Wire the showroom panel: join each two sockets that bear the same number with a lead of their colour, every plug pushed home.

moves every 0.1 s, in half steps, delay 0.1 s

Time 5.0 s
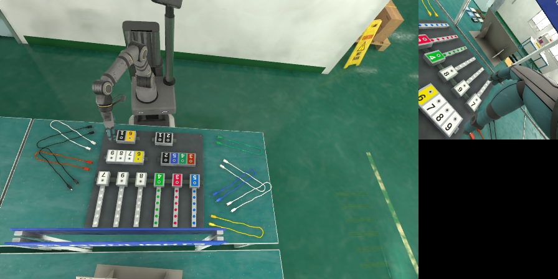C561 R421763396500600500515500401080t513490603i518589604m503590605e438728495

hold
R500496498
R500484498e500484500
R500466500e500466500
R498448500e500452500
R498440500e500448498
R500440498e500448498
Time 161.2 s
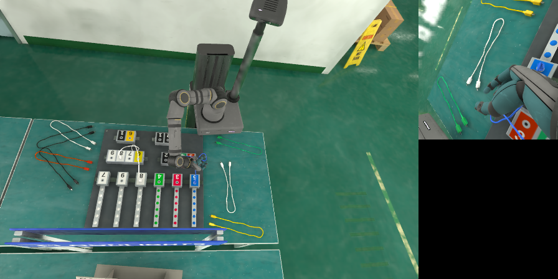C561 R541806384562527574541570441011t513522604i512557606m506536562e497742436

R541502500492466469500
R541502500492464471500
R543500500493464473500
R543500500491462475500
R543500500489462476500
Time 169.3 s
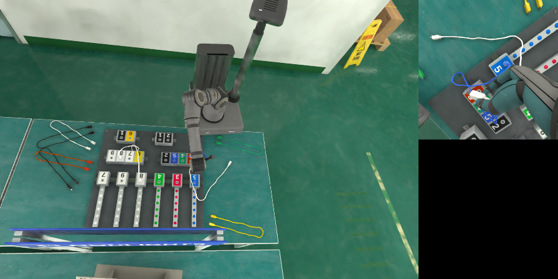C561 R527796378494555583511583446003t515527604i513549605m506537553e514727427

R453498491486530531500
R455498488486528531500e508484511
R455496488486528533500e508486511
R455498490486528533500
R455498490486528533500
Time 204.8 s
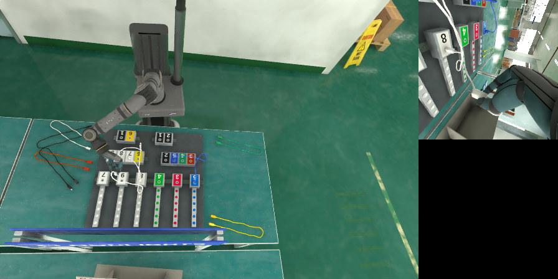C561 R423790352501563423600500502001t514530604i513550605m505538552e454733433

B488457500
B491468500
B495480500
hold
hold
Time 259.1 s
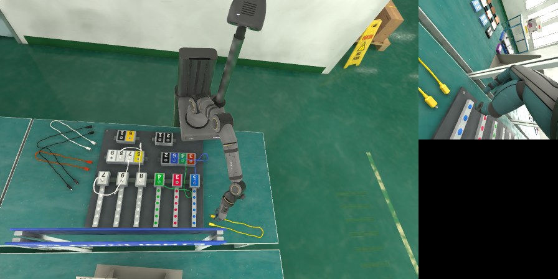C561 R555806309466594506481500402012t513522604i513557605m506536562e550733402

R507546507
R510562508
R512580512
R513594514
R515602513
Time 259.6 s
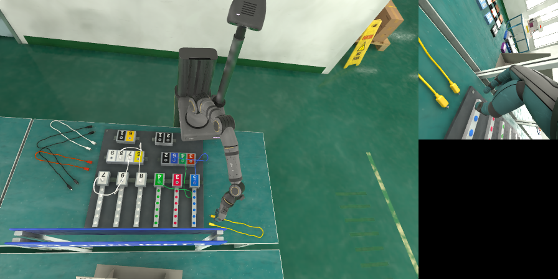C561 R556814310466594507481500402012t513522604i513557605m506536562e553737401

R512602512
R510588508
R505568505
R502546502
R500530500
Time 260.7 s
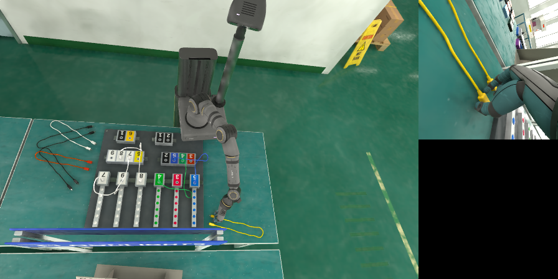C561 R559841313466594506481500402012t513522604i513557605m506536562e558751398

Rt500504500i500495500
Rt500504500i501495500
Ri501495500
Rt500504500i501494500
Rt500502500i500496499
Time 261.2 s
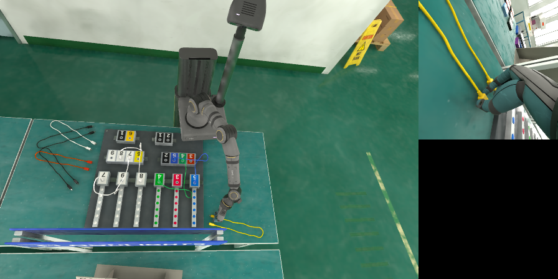C561 R560841313466594507479500402004t513527604i513551606m506536562e559752398

R498498500t501509497i502490496m500500499
R498486500t502515494i503484493m500500497
R498466500t501512496i502488496
R498440498t500507498i500494498m500500497
R498420500m500500497
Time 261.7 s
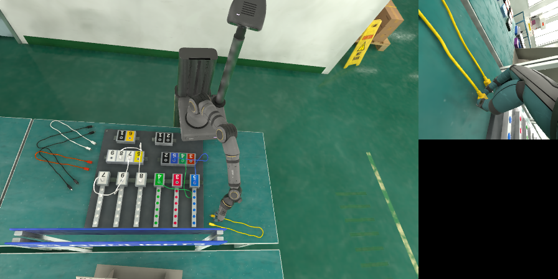C561 R560837313466594507479500402002t513528604i514549606m506537559e558750398

R498398500500502500500i501493497
R498380500t501507498m500500497
R498370500
R498366500502502500500
R499368504502506500500i501493498m500500498
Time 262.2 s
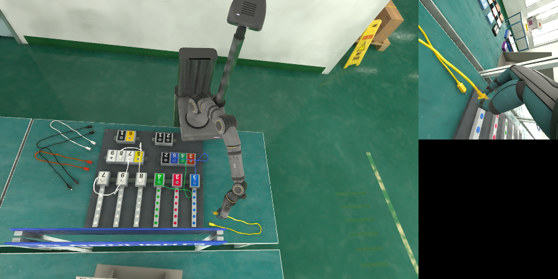C561 R560813313466594507479500402002t513528604i513549605m506537555e555737402

R502370510500512500500
R511380535500516500500
R520394561500518500500i501492498m500501499
R527410587500516500500t502509497i502490497
R529424598500514500500t502511496i502488496
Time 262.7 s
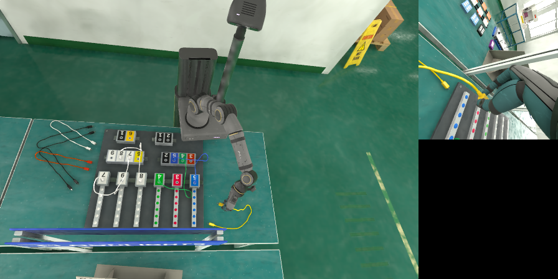C561 R561789318468594510471500404002t513528604i513549605m506537554e552725410

R533434608502514500500t501513496i502487495
R535440611502516502500t501514495i502485494
R536446613502516502500t502516494i503484493
R536452615500516502500
R537458619502516500500
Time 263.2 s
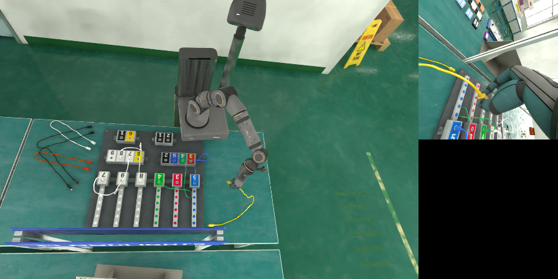C561 R570773344469594514459500409002t513529604i513549605m506538553e551713425

R537464621502516500500
R539472621502516500500
R539480623500516500500
R539488623500516500500
R538494625502518502500
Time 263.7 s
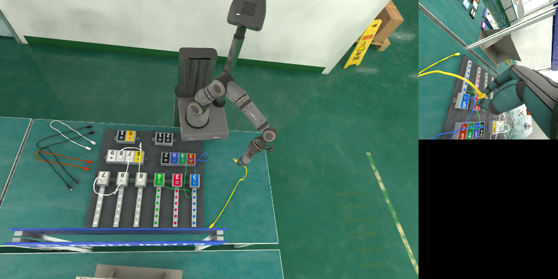C561 R578766371471594517449500414002t513529604i513549605m506538553e546707437

R540504625502518502500
R539512623502516502500
R539522623502516500500
R539528621502516500500
R537536619500516500500
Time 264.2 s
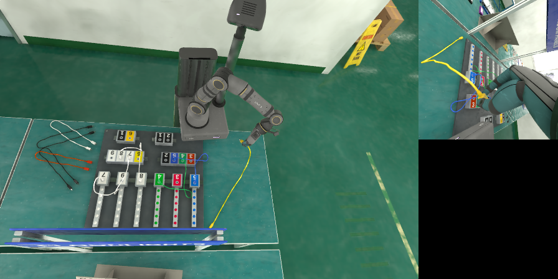C561 R587768398473594521439500421002t513529604i513549605m506538553e545705444

R536542617500516500500
R534550614502516500500
R535556611502516500500
R532568604502516500500
R530580592502516500500
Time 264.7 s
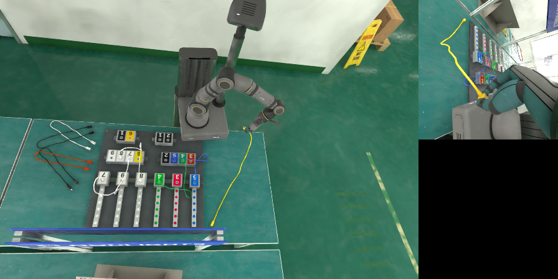C561 R595777422475594523431500428002t513529604i513549605m506538553e550707447

R519598566502516500500
R511612537502514500500
R503624514500510500500
R498628502
R498630498500502498500
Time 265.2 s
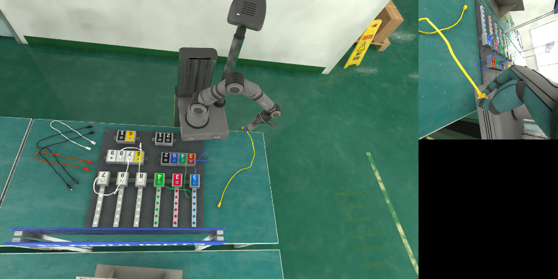C561 R600802436477594526423499436002t513529604i514549605m506538553e562713447

R497628496
R498616498
R498600498
R500578498
R500558498
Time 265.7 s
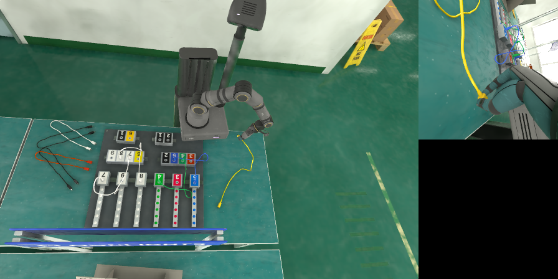C561 R599828436478594526423499437002t513529604i514549605m506538553e575724445

R498532498t501513495i502487495
R498514498t501508497i501492497m500500499
R498502498t501506498i501494498
hold
hold
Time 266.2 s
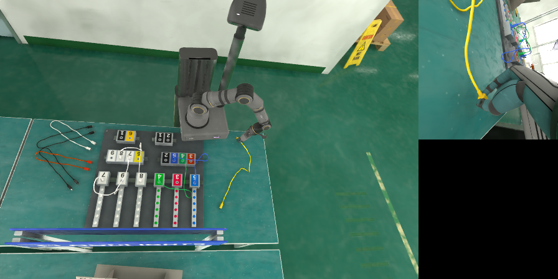C561 R599834436478594526423500437003t513528604i513549605m506538552e578729445

hold
hold
hold
R497498496
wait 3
R500514500
R500530500
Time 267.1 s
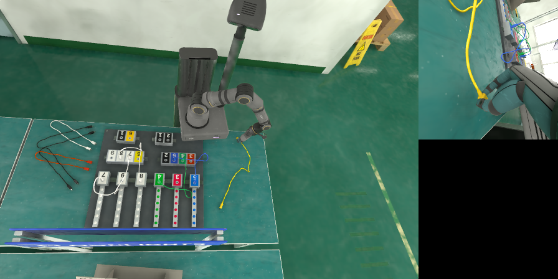C561 R599834435478594526423500437003t513528604i513549605m506538552e578729445

R500536498
R500530498
R500518498
hold
hold
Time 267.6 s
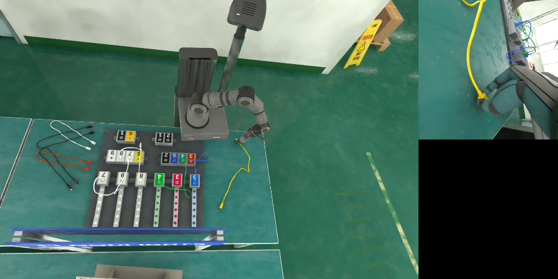C561 R600840435478594526423500437003t513528604i513549605m506538552e581733445

hold
R498498498t500505499i501495499
R496498499t500502500i500498500
R498498498t500499500i500501500
R502496498t500499500
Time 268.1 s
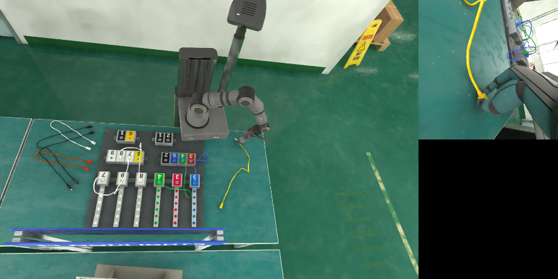C561 R600841435478594526423500437003t513528604i514550606m506538552e581733445

R504484497t500498500i500502500
R505466495t500498500i499502500
R509442492t500497500i499503500
R514422489502498500500i500504500m500500502
R520408486508490500500m500499506
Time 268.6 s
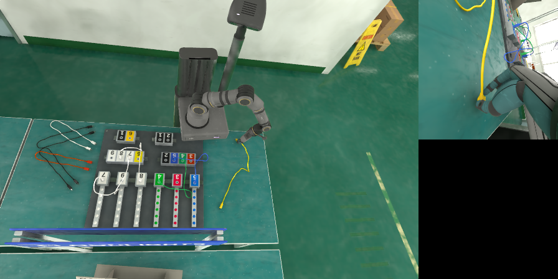C561 R601836435479594526423500437008t513525604i513553606m506538552e579730445

R521400482515480503500t500499500m500499504
R516408475521470504500m500499506
R509418470525464503500t500499500m500498504
R502434465527462503500m500499503
R497446464527462505500m499500502
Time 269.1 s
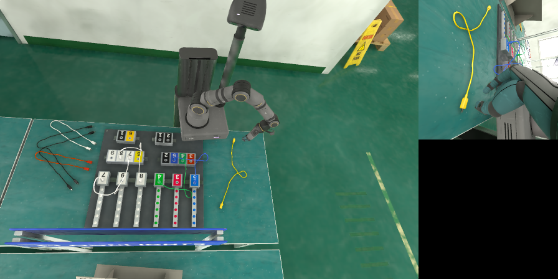C561 R604816431473590533434507426010t513523604i513556606m506536559e572721443

R493458463525462505500
R491468463525462505500
R489478463525462505500m500501501
R485488466526460507500
R484496468524460508500m500501501
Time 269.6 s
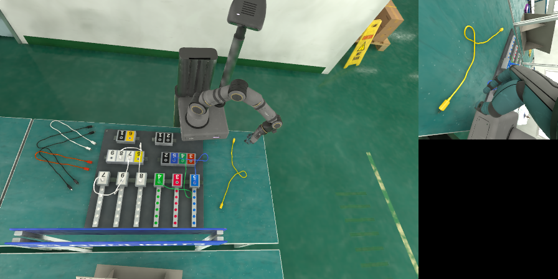C561 R603806423459582540457521412010t513523604i513556606m505536561e567718440

R484498468524460508500
R484500470524462508500
R482500471524462510500
R482502471522460510500
R482502469522460510500
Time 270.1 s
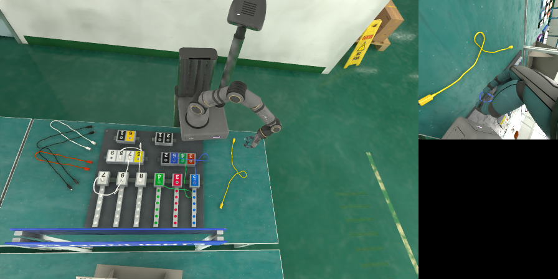C561 R600805417443572540480535408011t513523604i513556606m505537562e565717437

R484502468522460510500
R482502471523462512500
R482502471523462512500
R482502471523462512500
R482502471523462512500
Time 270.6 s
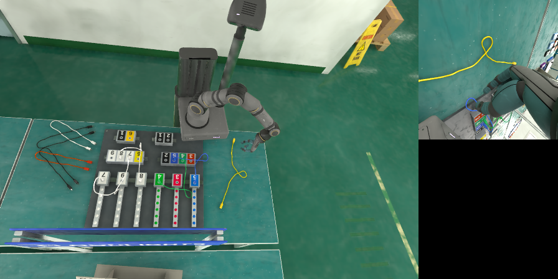C561 R596805411427560532503550413011t513523604i513556606m505537562e564718434

R483500473523462514500
R483500473521462514500
R483500473521462514500e496506480
R482502471521462514500
R480502471523462516500
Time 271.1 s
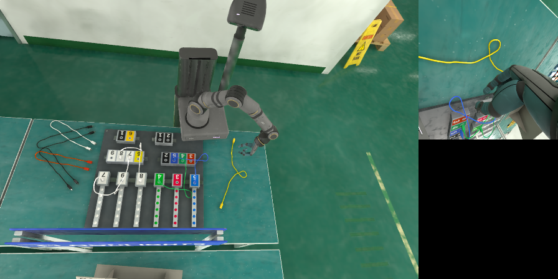C561 R591805403413546516522567429011t513523604i513556606m505537562e564719431

R480502471523464516500
R481502473524464518500
R481502473524464518500
R481500473522464518500
R481500473522464518500
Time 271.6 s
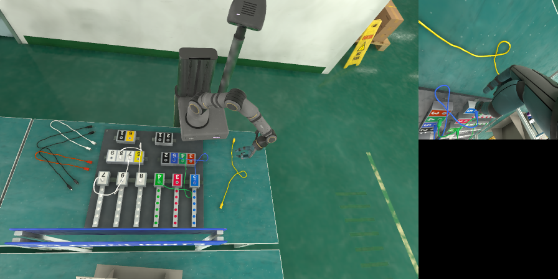C561 R587806397406533497530581450011t513523604i513556606m505537562e563720427

R481502473524464518500
R481502473524464518500
R478502472524466518500
R479500473524466520500
R479500473524466520500
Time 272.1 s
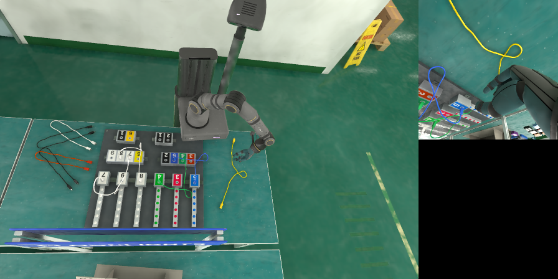C561 R583806390406522476528592473011t513523604i513556606m505537562e563721424

R479500473524466522500
R478500472524466520500
R478500472524466522500
R478500472524468522500
R479500473526468521500
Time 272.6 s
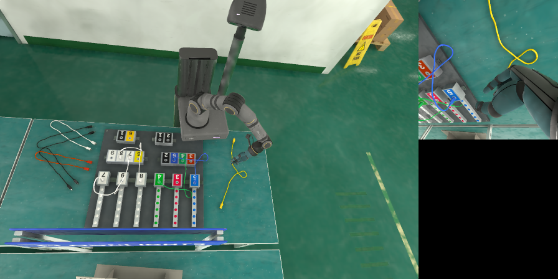C561 R579806384412514455517599498011t513523604i513556606m505537562e561722422

R479500473526468521500
R479500473526468521500
R478500472526468521500
R476500472526470521500
R476498472526470521500
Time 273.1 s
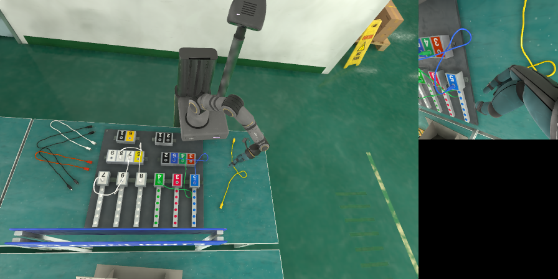C561 R575806377423511437498598520011t513523604i513556606m505537562e560722419

R476498472526470521500
R478498472527470523500
R478498472529470523500
R478498472529472523500
R478498472529472523500
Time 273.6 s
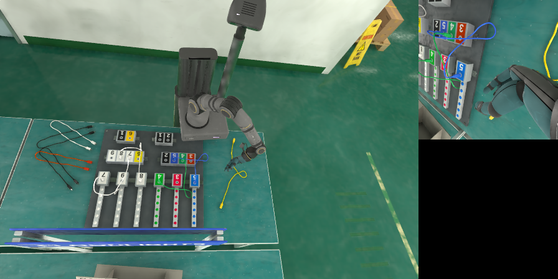C561 R571806370437514423475590536011t513523604i513556606m505537562e558722417

R476498470529472523500
R476498470529472523500
R476498470528472521500
R478498472530474521500
R478496470531474523500
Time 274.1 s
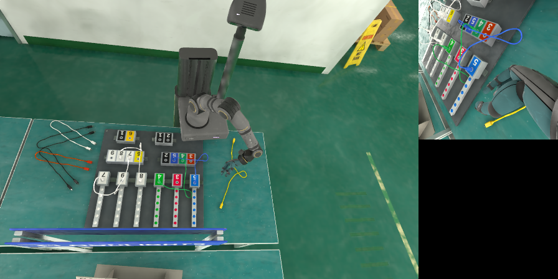C561 R567806364452522415451574547011t513523604i513556606m505537562e555722415

R478496470531474523500
R478496470531474523500
R478496470531474523500
R480496469533474522500
R478498470533474522500
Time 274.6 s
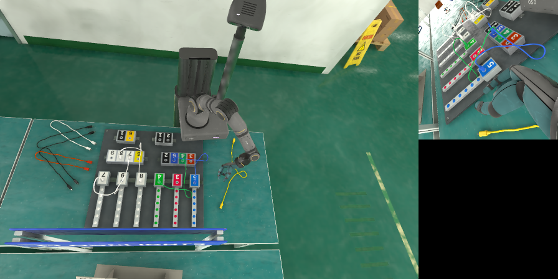C561 R563806358463534414433554550011t513523604i513556606m505537562e553722413

R480498469532476520500
R478496468532476520500
R480496469530478521500
R486498478521484514500
hold
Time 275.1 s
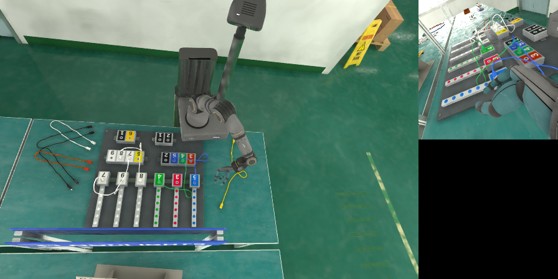C561 R559805350472551419415527546011t513523604i513556606m505537562e550723411

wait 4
R498500500
hold
R498500500
hold
hold
R492508489514492508500
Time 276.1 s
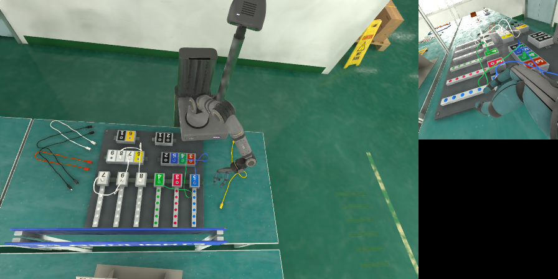C561 R558806349474554420413522544011t513523604i513556606m505537562e550723410

R486518478525484514500
R483536475532478520500
R486550478532478520500
R491570485525482516500
R497580493
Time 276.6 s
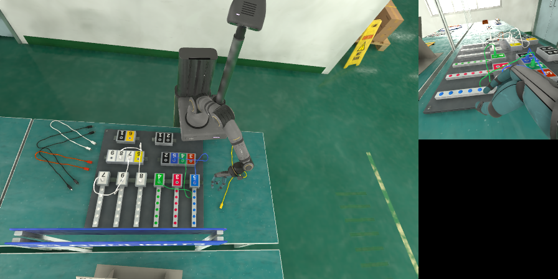C561 R556813346476566428406504535011t513523604i513556606m505537562e550727407

R498574498507496503500
R498558500
R498534500
hold
hold
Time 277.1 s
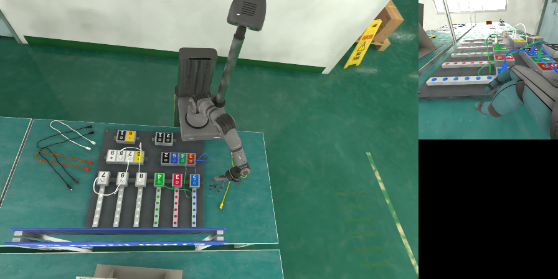C561 R556826345476568431405500532011t513523604i513556606m505537562e553736402

hold
B501501500
B506507500
B515517500
B522524500
B521523500
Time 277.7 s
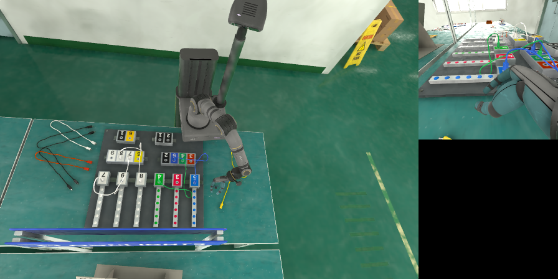C561 R558826344477568431405501532011t513523604i513556606m505537562e557736399

B513514500
hold
hold
hold
hold
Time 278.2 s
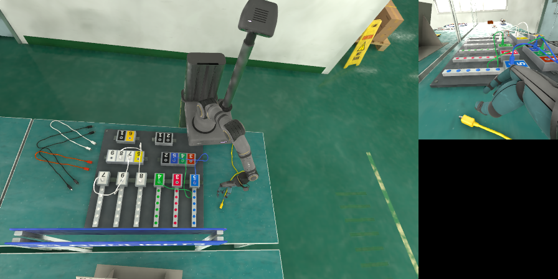C561 R566826338476568431405500532011t513523604i513556606m505537562e564736394

hold
hold
R502508491
R509520482
R517538472500502500500
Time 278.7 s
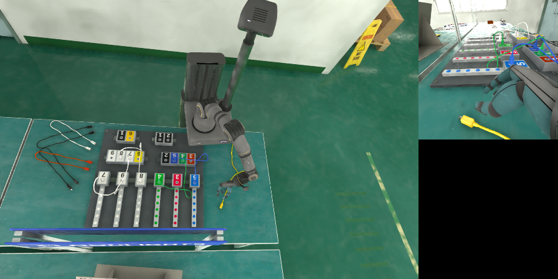C561 R566827338476568431405500532011t513523604i513556606m505537562e564736394

R518552468
R517558472500502500500
R510554480
R506542489
R501530496
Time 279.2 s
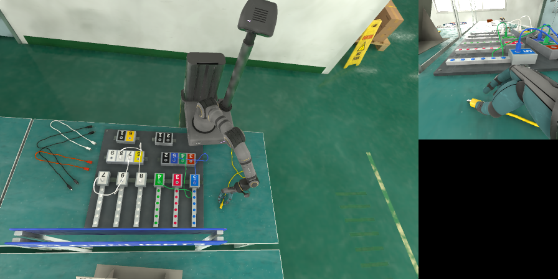C561 R570836332475568431406500534011t513523604i513556606m505537562e568749391

R500518500
hold
hold
hold
Rt499504500i499494499
hold
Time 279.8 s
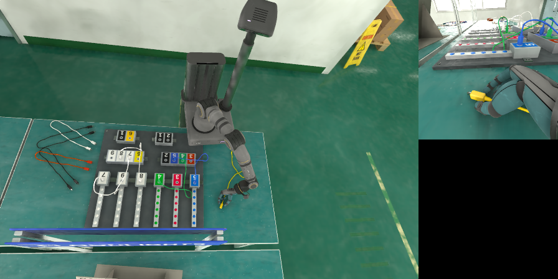C561 R570841332475568431406500534011t513523604i513556606m505537562e569752390

Ri500494500
Rt499504500i500496500
R498502498i500495500
Rt499502500
Rt500505498i501493497
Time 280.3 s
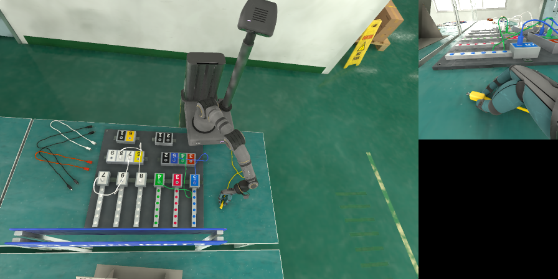C561 R570841332475568431406500534004t513527604i513550606m505537562e569752390

R500500498t500512496i502487495m500500497
R500486498t501517494i503483493
R498466498t501517494i503484493
R498440500t501512496i502489496m500500497
R498418500500502500500t501507498i501494498
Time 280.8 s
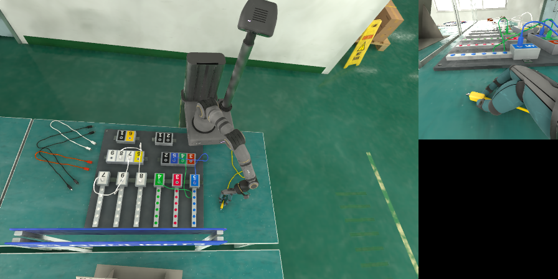C561 R571840331475568431406500534002t513527604i513548605m505537560e569751390

R498400500495510495500m500500497
R498392500490520492500
R494400503485528487500m500500498
R491412504483534483500t501509497i502491497m500500498
R489426504480536481500t500508498i501493498m500500498
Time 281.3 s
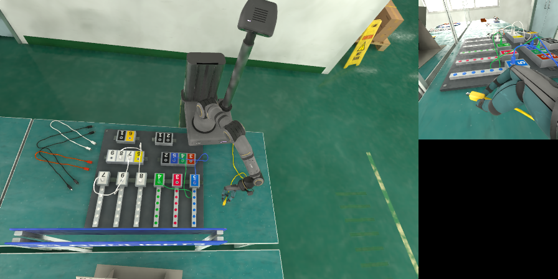C561 R570819332472566430410506542003t513527604i513548605m505537556e565737394

R485436507480538481500m500500498
R485446507480538479500
R483454507480536479500t501507498i501492497m500501498
R483464505479536477500
R483474505479536477500
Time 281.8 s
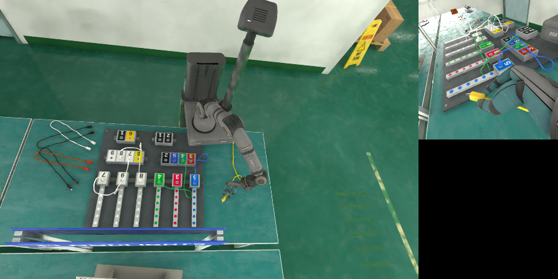C561 R567804333462560430427527563003t513528604i513549606m505537553e560729398

R483484507479536477500
R483490507477534478500
R481496508477534476500
R483498507477534476500
R483498507479532473500
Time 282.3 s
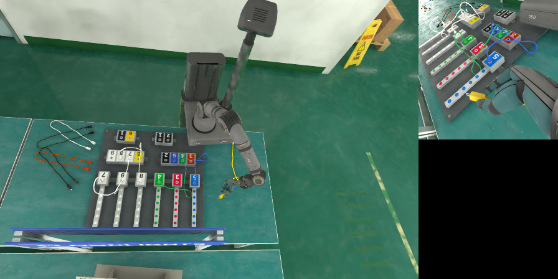C561 R564801335454556431452549573003t513527604i513548605m505538553e556725400

R483498507477532476500
R483500507477532474500
R483500507477532474500
R483500507477530474500
R481500508475530474500
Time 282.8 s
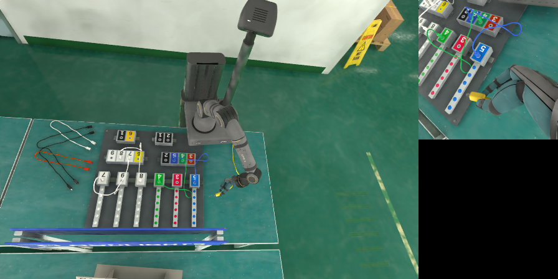C561 R560801337447554434482569570003t513527604i513548605m505538553e552720403

R483500507475530476500
R483498505475530476500
R483498505473530475500
R483500507473530475500
R481500508473530477500
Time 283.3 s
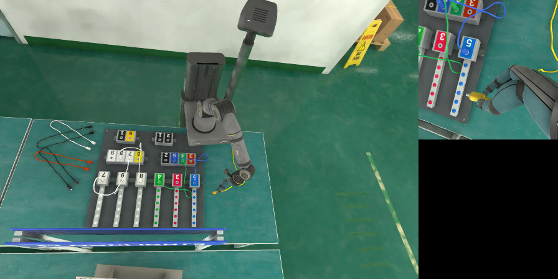C561 R556801338442551436511582556003t513527604i513548605m505538553e548715408

R483500507473530477500
R483500507473530477500
R483500507471528477500
R483500505471528477500
R483500505471530477500
